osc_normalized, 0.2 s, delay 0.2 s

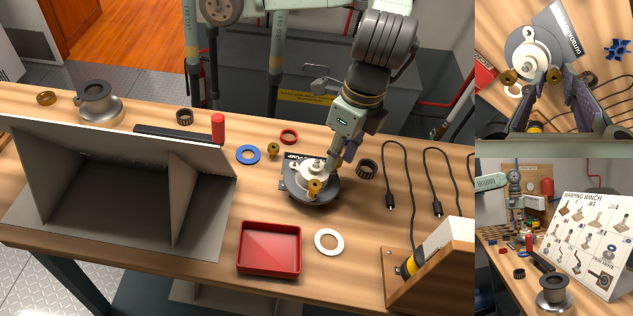R 631 303 91, 0 -1 -100, -84 54 -1, 30. Base. Camera 1083 185 587, -63 -10 -77, -18 98 2

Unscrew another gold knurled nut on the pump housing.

[0.002, 0.003, -0.001, -0.002, -0.002, -0.503, 0.49, 0.000, 0.000, 0.000]
